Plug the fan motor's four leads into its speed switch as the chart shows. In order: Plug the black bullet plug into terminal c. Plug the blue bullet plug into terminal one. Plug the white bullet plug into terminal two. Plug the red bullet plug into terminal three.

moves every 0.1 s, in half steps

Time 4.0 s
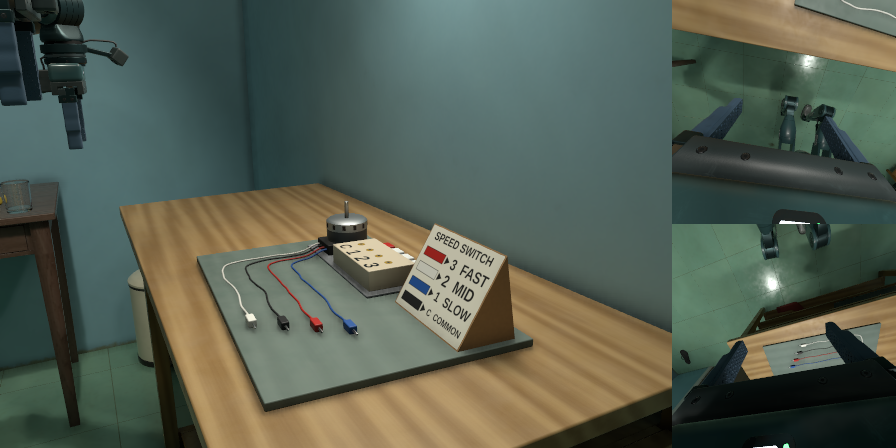C516 R417507396500600501463499593110e387471329 L388530484500600501537501407110e317489504

hold
B504501500
B514504500
B528508501
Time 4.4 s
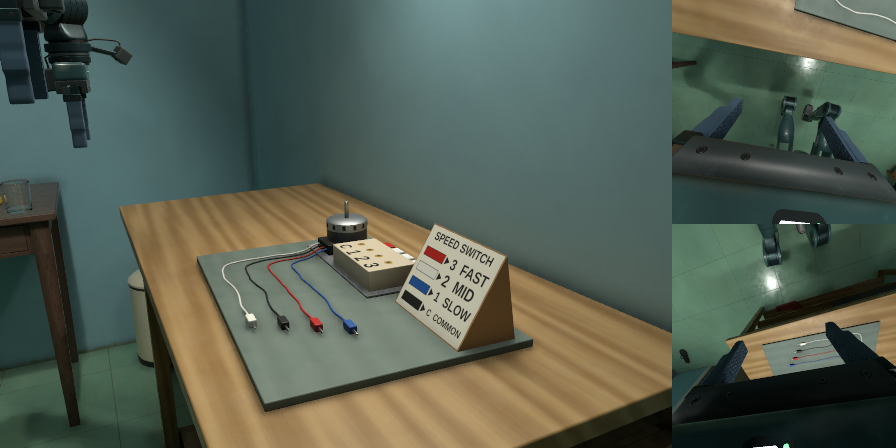C516 R420507398501600501463499593110e389471330 L391530486500600501537501407110e319489505

B541512501
B551514502
B557516502
B559517502
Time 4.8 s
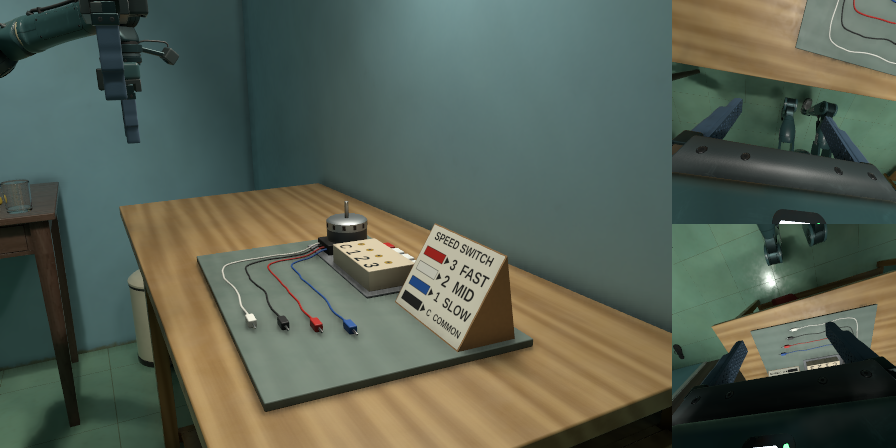C516 R438507413500600501463499593110e406471343 L409530501500600501538501407110e335489518

B558517501
B551514501
B543512501
B531509501
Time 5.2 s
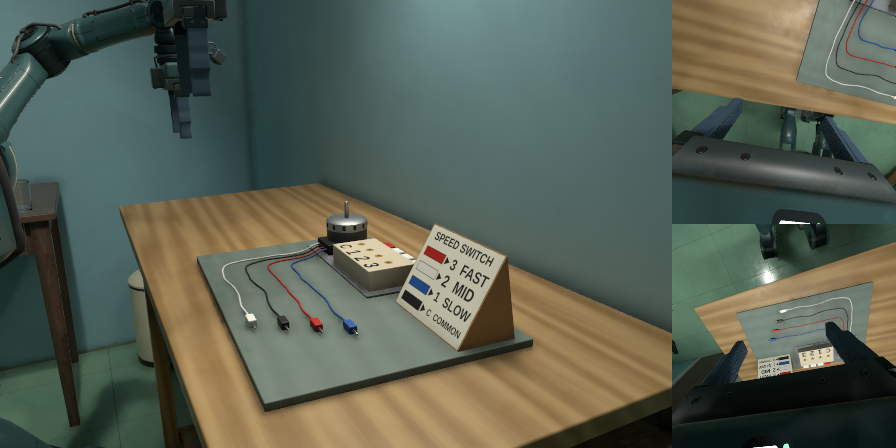C516 R456507427500600501462499593110e425471358 L426531515500600501538501408110e353489533

B517505501
hold
hold
hold
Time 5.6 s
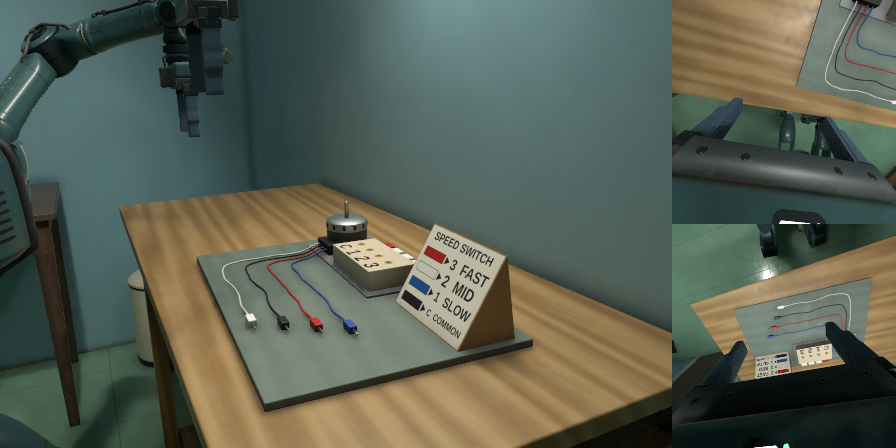C516 R457507428500600501462499593110e429471361 L428530516500600501538501408110e356489535

hold
hold
hold
R503506499499504497460
R506514501498510495460e508506497
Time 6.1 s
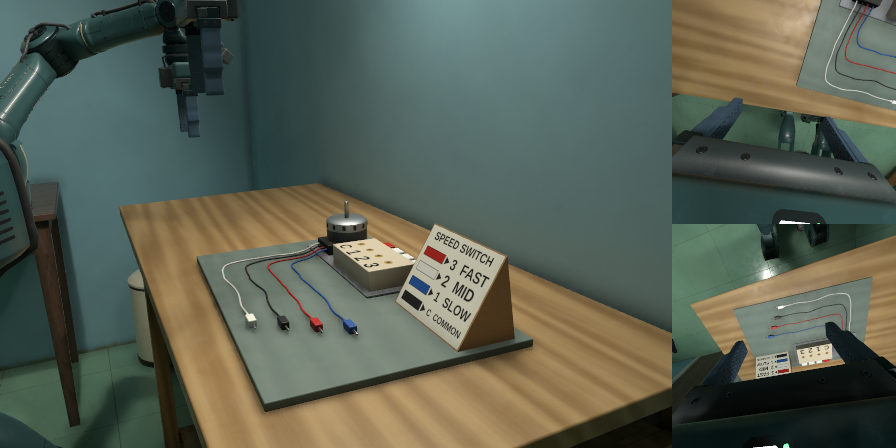C516 R458508428501600501463500593110e428471361 L428530517500600501538501408110e356489535

R511526500497518492460e512508497
R516536498496524489460e510506498
R519542497495528487460e508504501
R520546498494532484460e512508503
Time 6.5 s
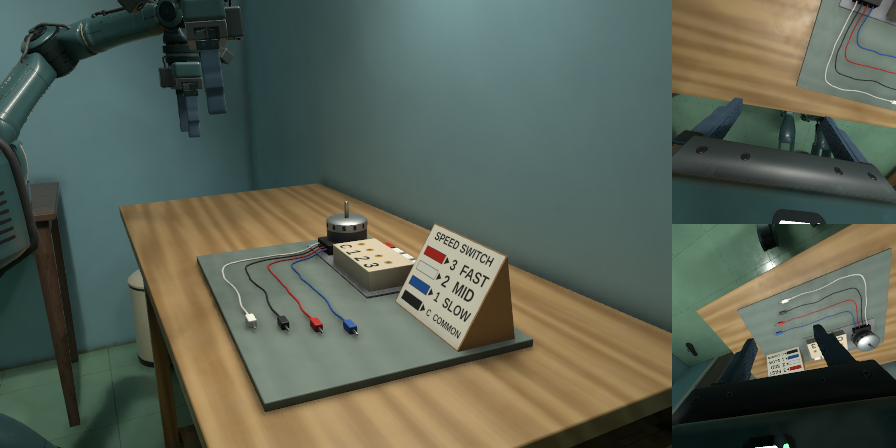C516 R461515428508600497479505598075e430472361 L428530517500600501538501408110e356489535

R520548498494534484460e517510507
R520548500494532484460e516510509
R518546499494532484468e511506515
R519546497492532483500e512506518
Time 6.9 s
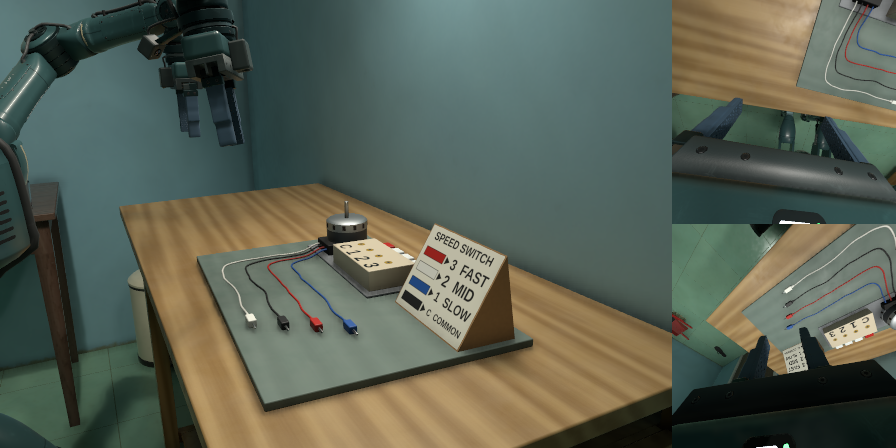C516 R465525428518598488505511599039e433474363 L428530517500600501538501408110e356489535

R519548497492534483500e516510520
R519548497494534484500
R519546497494532484500
R517546496494532484500e510508528
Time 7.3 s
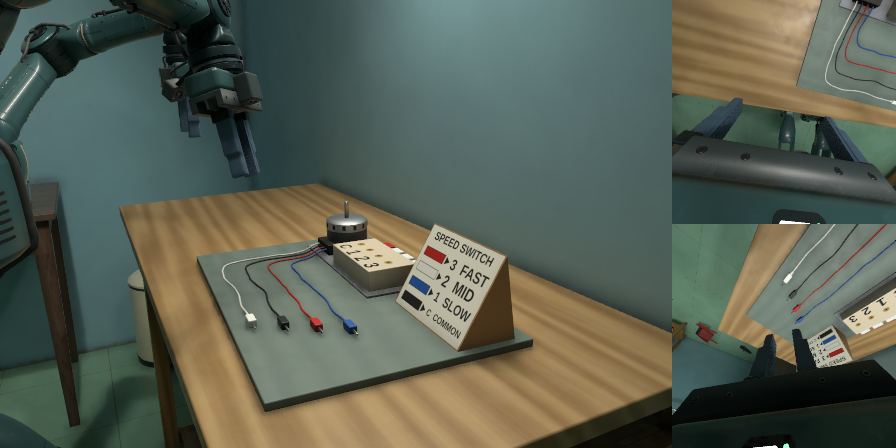C516 R469535427525594478531514594025e436475368 L428530517500600501538501408110e356489535

R516548498494534484500e520516530
R517548496494534484500
R517546496494532484500
R514546497494532484500e515518537
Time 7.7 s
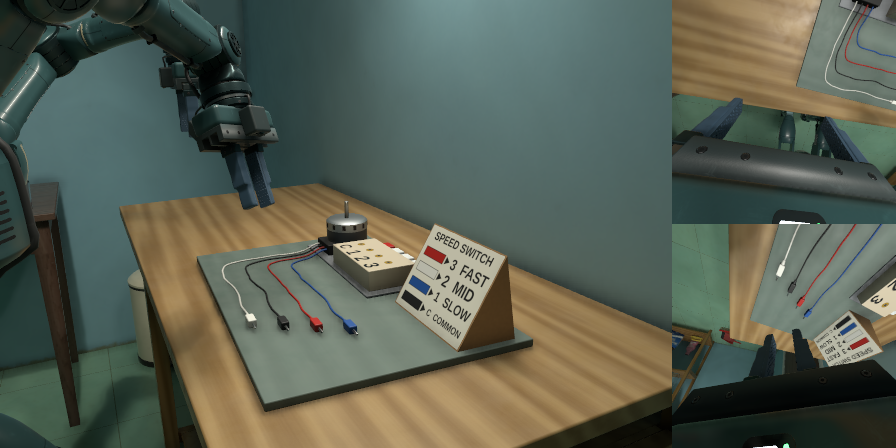C516 R473545427529590467555513583025e439478375 L428530517500600501538501408110e356489535

R514546497493532486500e523526534
R514548497493534486500e521528537
R514546497494534484500e522530535
R512546497492532483500e524534534
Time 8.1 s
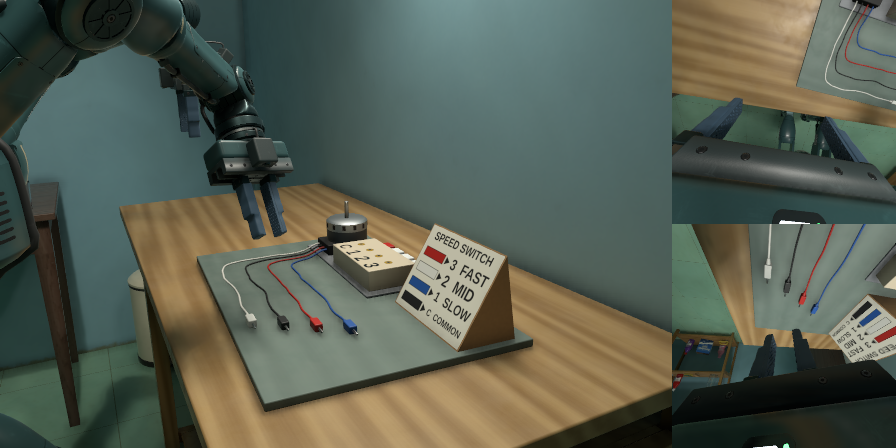C516 R476556426528585455575510566025e443484382 L428530517500600501538501408110e356489535

R512548497492532483500e520532535
R510548498494532484500
R508544497496530485500
R506540496495528487500
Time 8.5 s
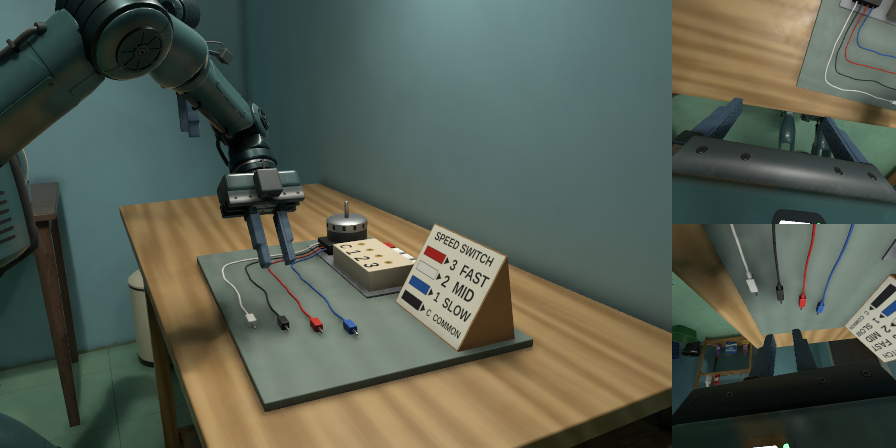C516 R478565425526579444589504546025e447491390 L428530517500600501538501408110e356489535

R503530497495520491500
R501518498498512495500e509520510
R500508500500506496500e508512501
hold
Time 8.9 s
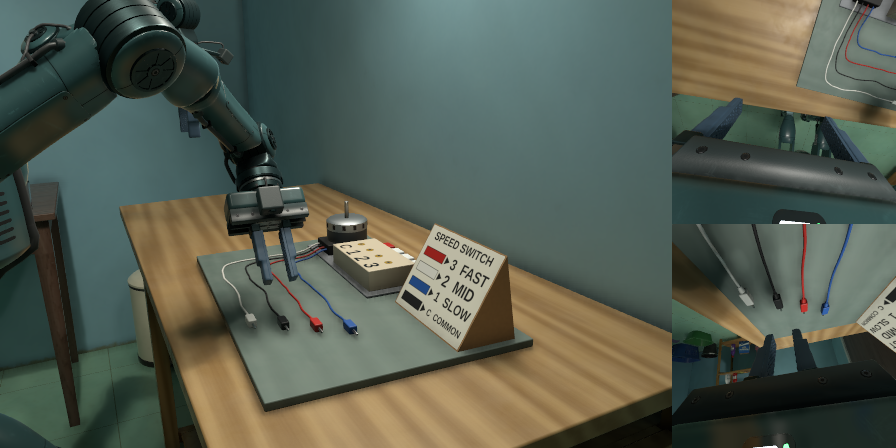C516 R479570425523577440593500536025e448495393 L428530517500600501538501408110e356489535

R500500500500500500500
R500500500
R500502500
R500508500
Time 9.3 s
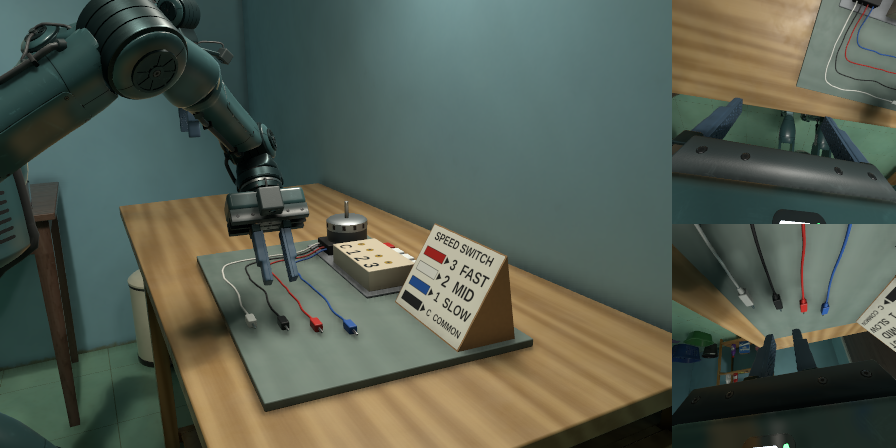C516 R479570425523577440593500536025e449495393 L428530517500600501538501408110e356489535

R500518500
R501534498500498500500e515524500
R501546498e523536497
R501548498e520536500
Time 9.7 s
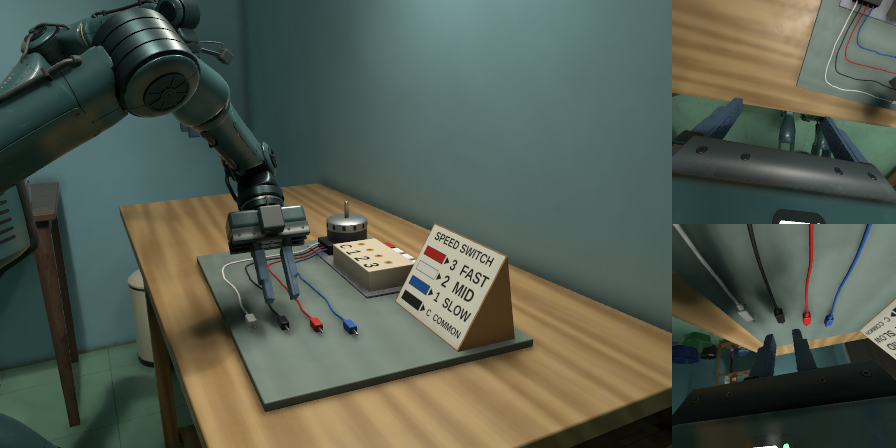C516 R479578425523576440593500536025e451499393 L428530517500600501538501408110e356489535

R500544500
R500534500500498500500
R500524500e512520498
R500516500e514522493
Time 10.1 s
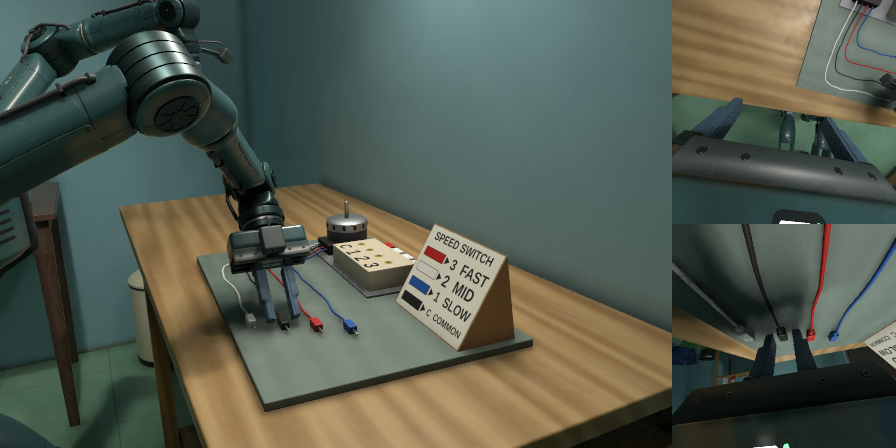C516 R479585425524576440593500537025e454505394 L428530517500600501538501408110e356489535

R500512500e511518494
hold
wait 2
R500504500502500501476
hold
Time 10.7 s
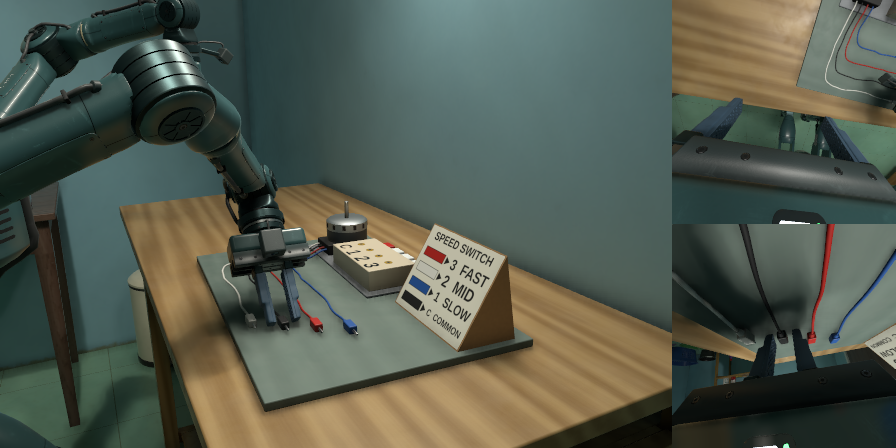C516 R479585425524576440593500537024e455507393 L428530517500600501538501408110e356489535

hold
R498502499499500502500
hold
hold
R498500499
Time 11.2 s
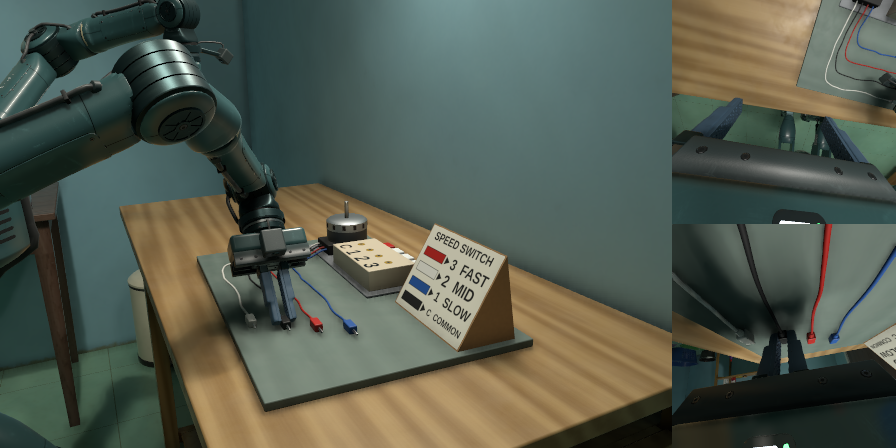C516 R479585425524577440593500537011e455507393 L428530517500600501538501408110e356489535

R498492499
R500480504504500502500
R504466511510502502500
R506460518517506501500
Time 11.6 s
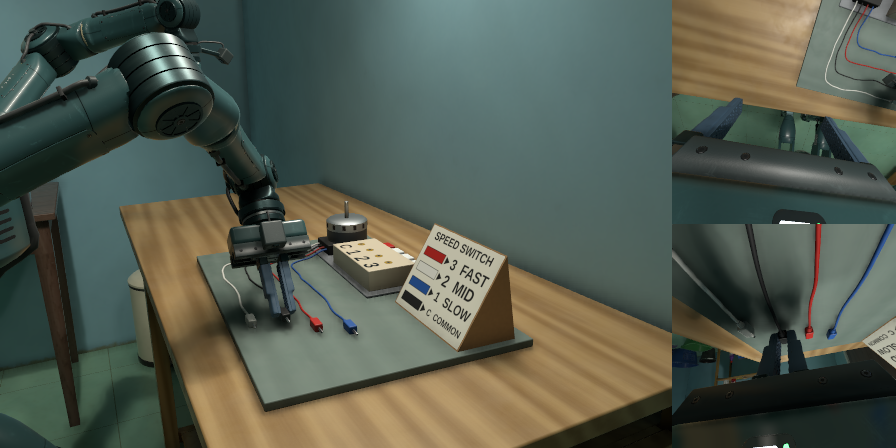C516 R479582426523579443593500537011e455505391 L428530517500600501538501408110e356489535

R508458527525508502500
R510464537531508504500
R512470542535510504500
R514474548537510505500
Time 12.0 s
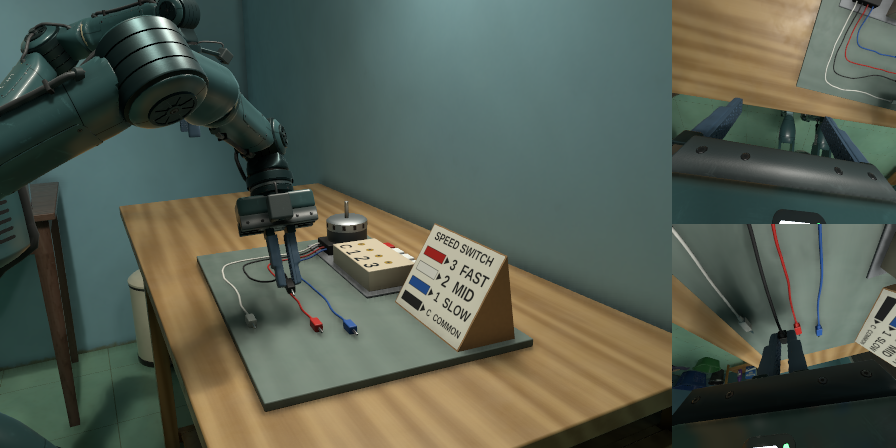C516 R481574433518590460595495530011e455502385 L428530517500600501538501408110e356489535

R515476552539510506500
R515480552537510505500
R517482553538510503500
R516484555538510503500
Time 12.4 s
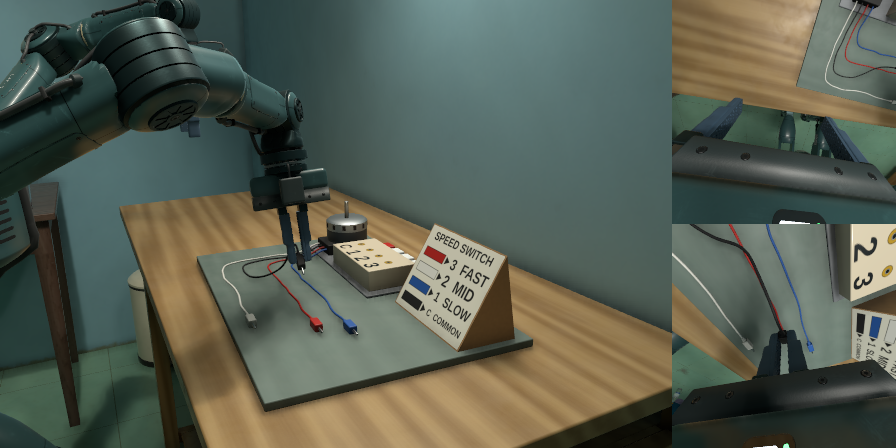C516 R484569444512598485597491521011e457503381 L428530517500600501538501408110e356489535

R517486557538510503500
R517488557537510505500
R518488555537510505500
R518488555537510505500
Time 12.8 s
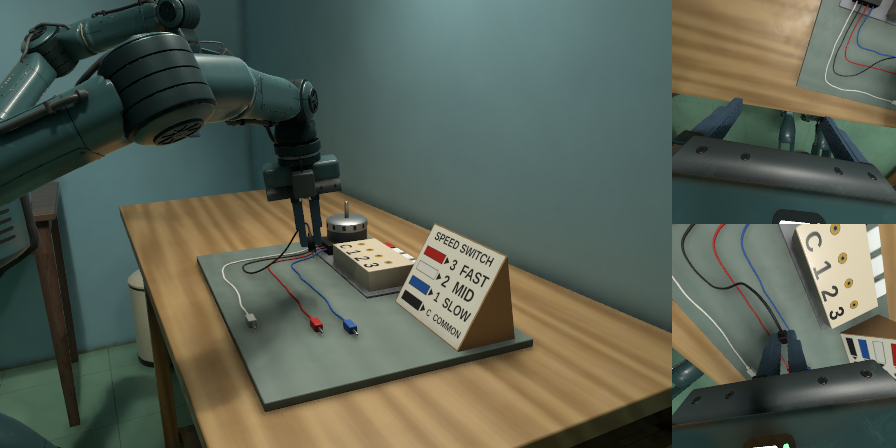C516 R488566456509599511599490511011e458506379 L428530517500600501538501408110e356489535

R519490558538510503500
R519490558538510503500e507516494
R519492558538510503500
R519494558538508503500
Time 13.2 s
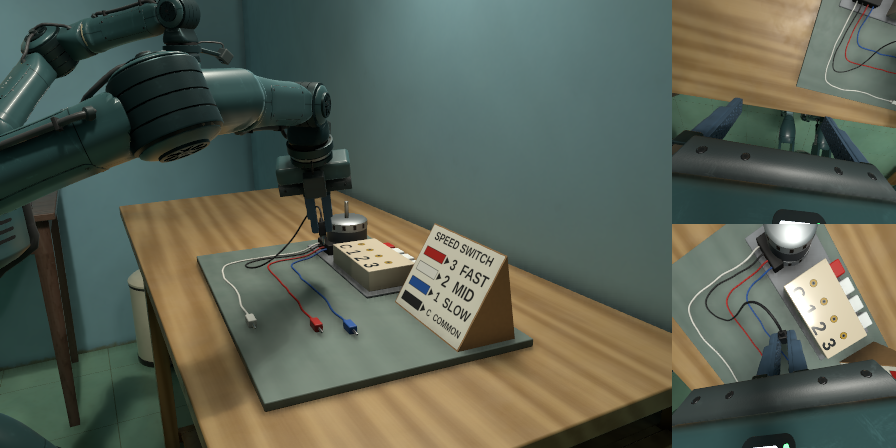C516 R492564468508592537600491501011e460510378 L428530517500600501538501408110e356489535

R519496558537508505500
R519498556537510505500
R518504555538510503500
R516510550536510502500
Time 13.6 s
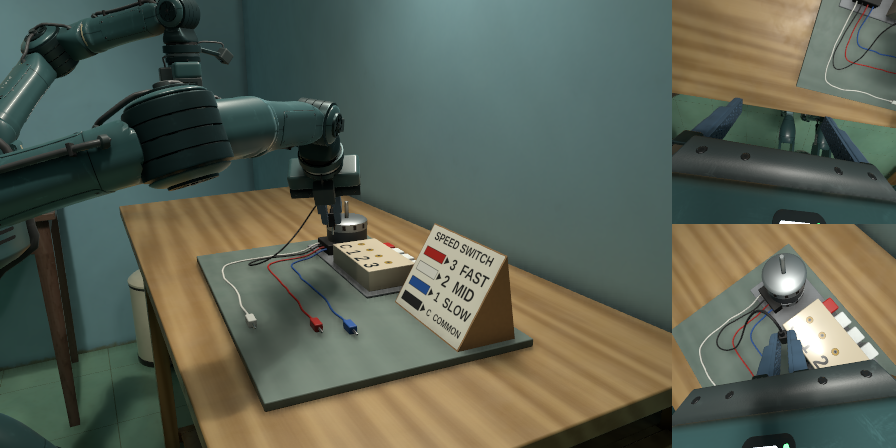C516 R496563481508579560600495492011e462517378 L428530517500600501538501408110e356489535

R515514541533510503500
R511514531527508503500
R506514518519504502500
R502510510510502502500
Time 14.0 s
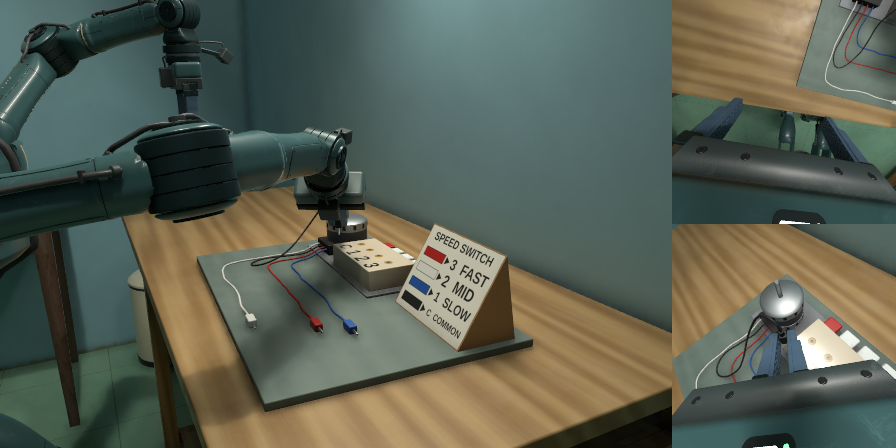C516 R498566487511566574599499486011e464525377 L428530517500600501538501408110e356489535

hold
R499500502502500501500
R498500499
hold
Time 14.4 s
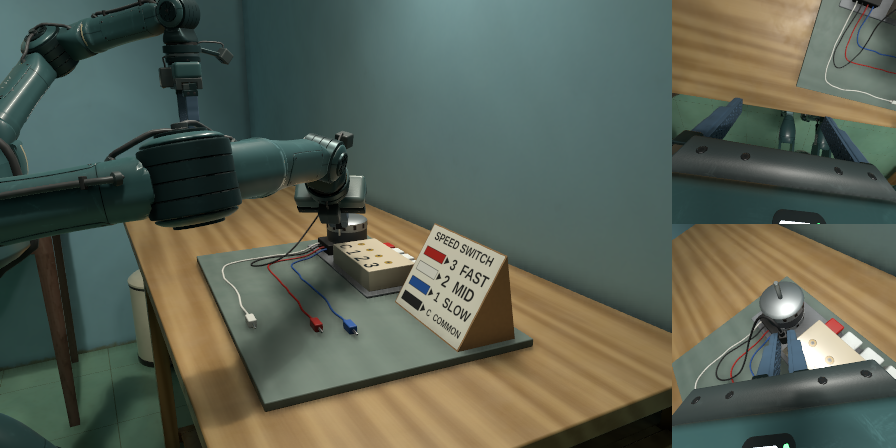C516 R499567488511564576599501486011e464526377 L428530517500600501538501408110e356489535

hold
hold
R512500498
R526502496
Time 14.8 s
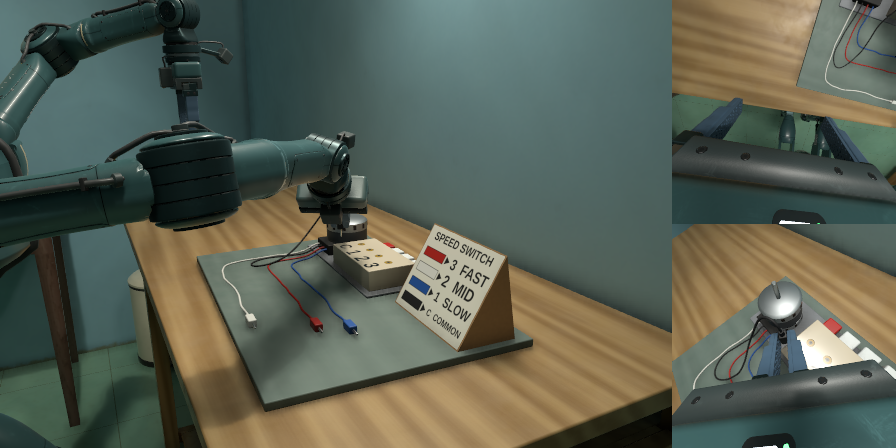C516 R500567487510564576599501486011e464526377 L428530517500600501538501408110e356489535

R540504493
R546508489
R536510492
R522512494
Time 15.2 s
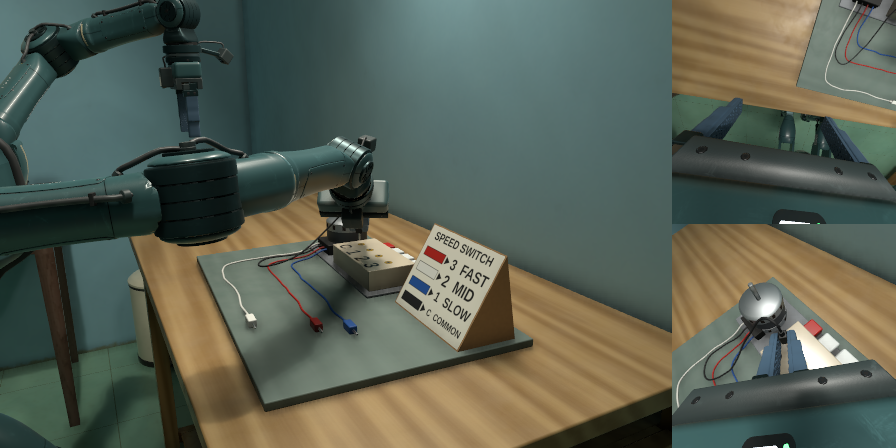C516 R508569486510564576599501486011e464530379 L428530517500600501538501408110e356489535

R510512498
R503510499
R499510502
R500512500
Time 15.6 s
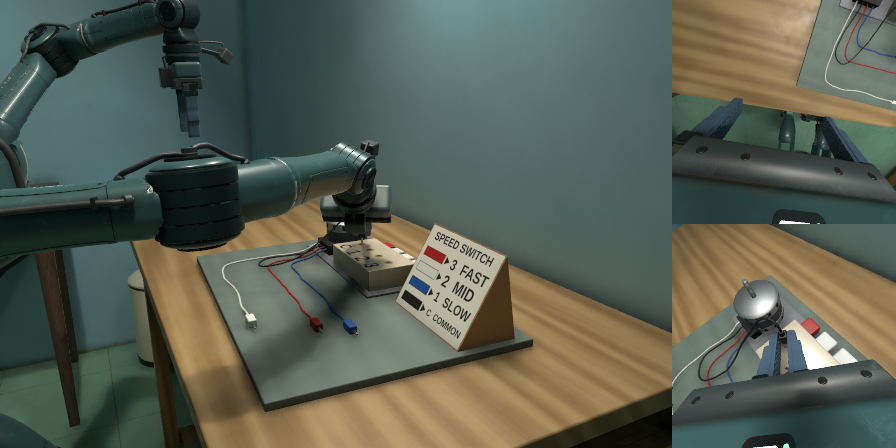C516 R509570486511564576599500486011e464532379 L428530517500600501538501408110e356489535

R500512496
R499514493498500499500
R502514496
R503512499
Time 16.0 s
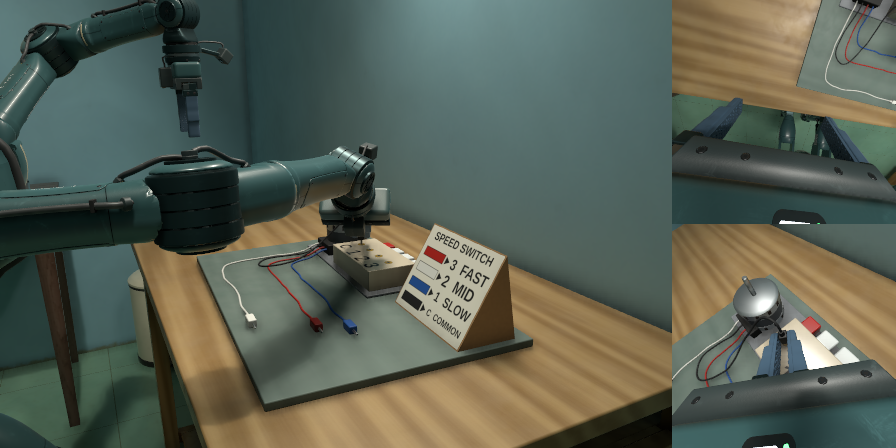C516 R508571485511564576599500486011e465533378 L428530517500600501538501408110e356489535

R502512501
hold
hold
R503512499
R503518499
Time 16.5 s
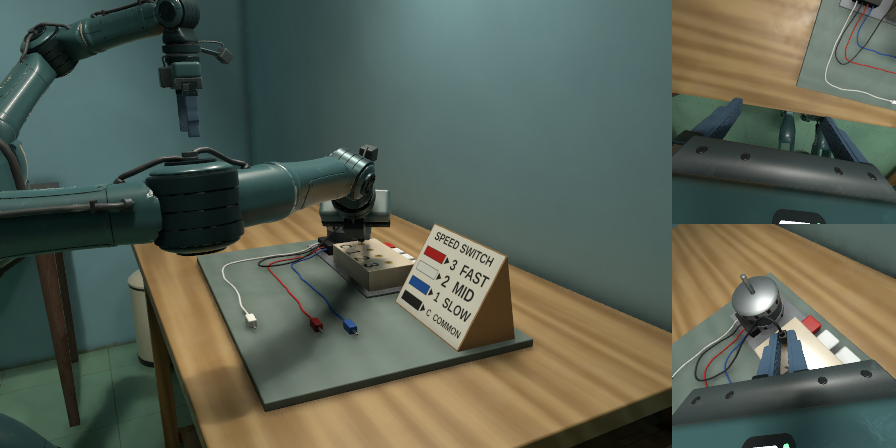C516 R508572485511564576599500486011e465533379 L428530517500600501538501408110e356489535

R502526496
R502534496
R502542496
R502544496
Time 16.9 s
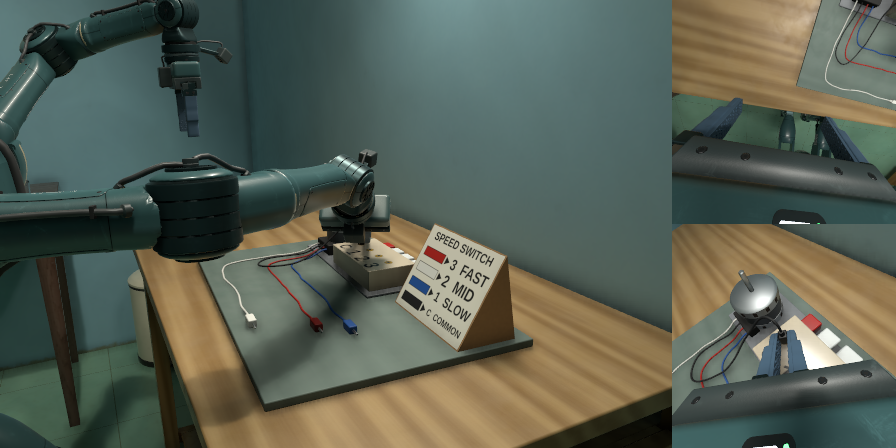C516 R508574485511562577599500486011e465535378 L427530516500600501538501408110e356489535

hold
hold
R502528496
R503516499
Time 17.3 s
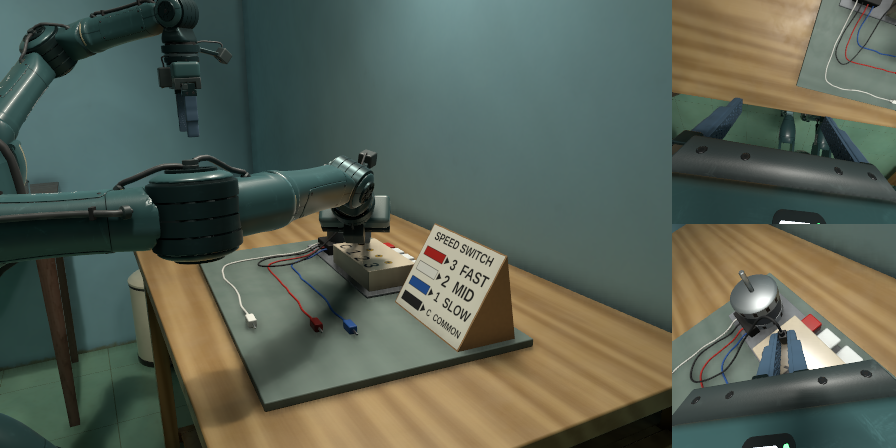C516 R508574485511562578599500486011e465535378 L427530517500600501538501408110e356489535

R502506501
R502498501
R502496501
hold
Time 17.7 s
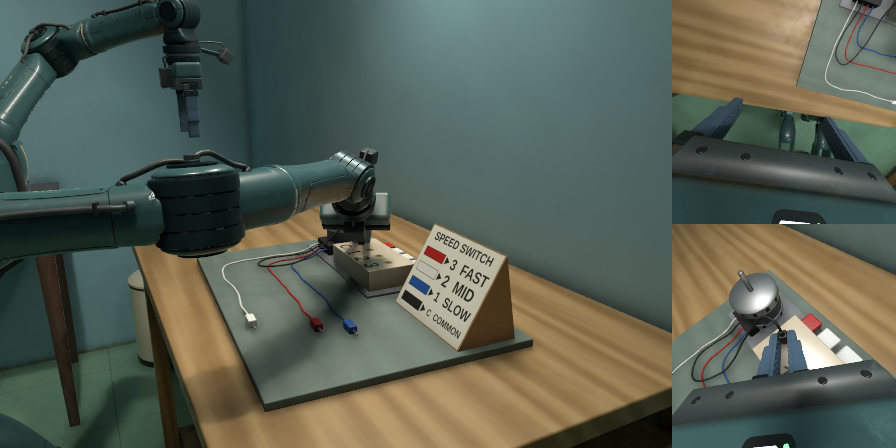C516 R508574486511565575599500486011e465534379 L428530517500600501538501408110e356489535

hold
R502496501500500500513
hold
hold
hold
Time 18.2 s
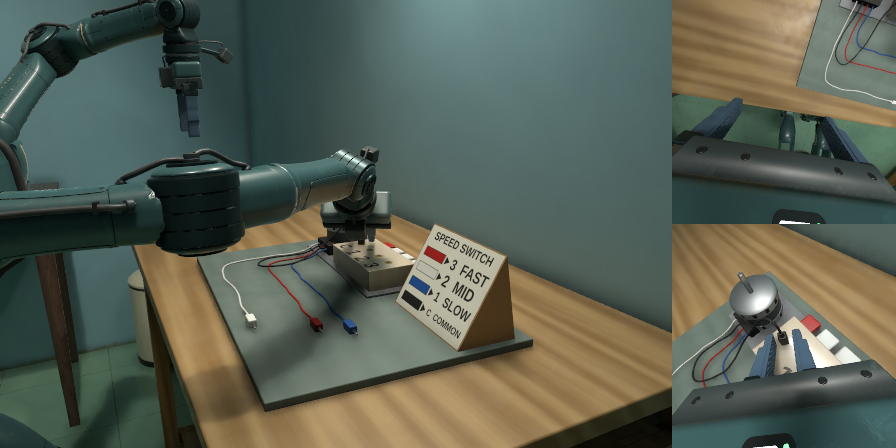C516 R509573486511565576599500486024e464533380 L428530517500600501538501408110e356489535

R499498497
R499492493
R499482482498500499500
R497474472494498499500
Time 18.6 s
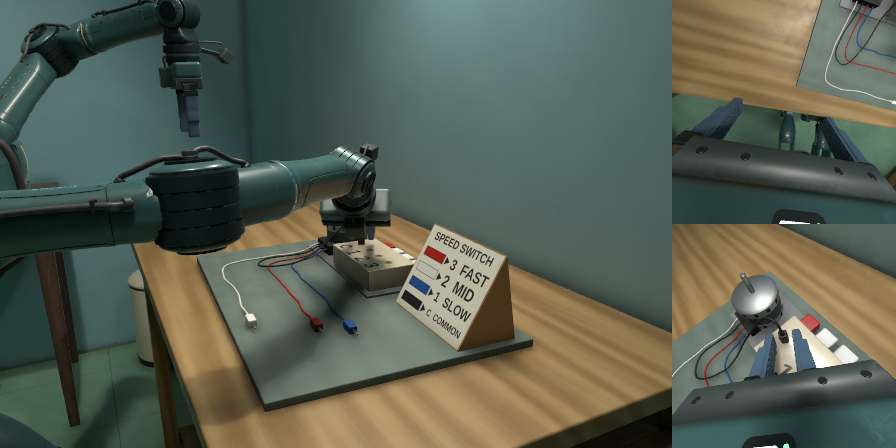C516 R508571484511565575599500486024e465532378 L428530517500600501538501408110e356489535

R495472461486496498500
R493476456477494497500
R494482452471492496500
R493490449465492496500e492454503
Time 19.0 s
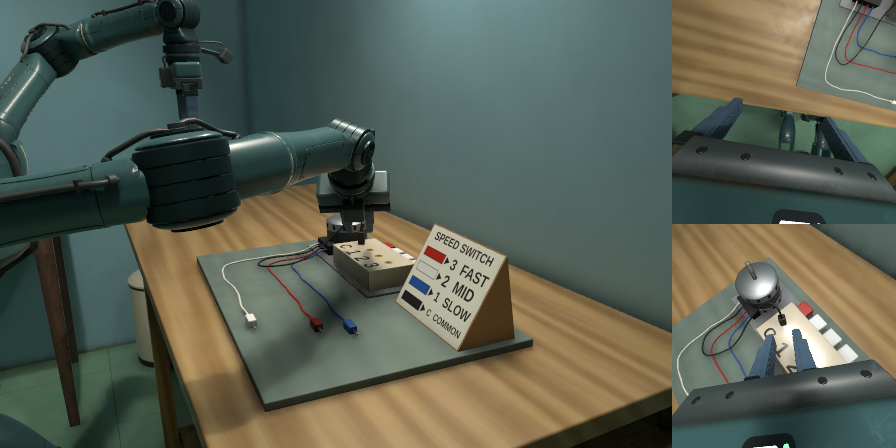C516 R507566475509575565599496490024e464525374 L428530517500600501538501408110e356489535

R494496447462490497500e491456511
R493498449462490497500
R493500449462490497500
R495502446460490496500
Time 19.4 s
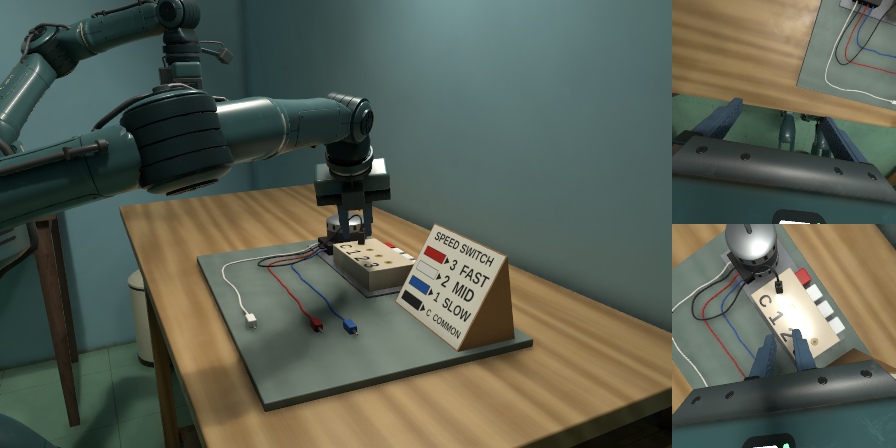C516 R506565464508590543600492499024e462516376 L428530517500600501538501408110e356490535

R494502447461490494500
R494502447461490494500
R495504446460490496500
R495504446462490497500
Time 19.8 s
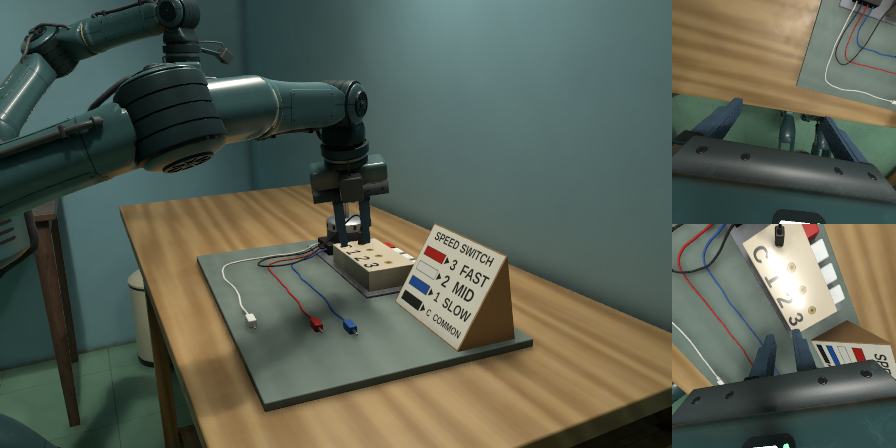C516 R505566453509598516599489509024e460512379 L428530517500600501538501408110e356489535

R497504446462490497500
R494502447463490495500
R494504447461490494500
R495506446460492496500
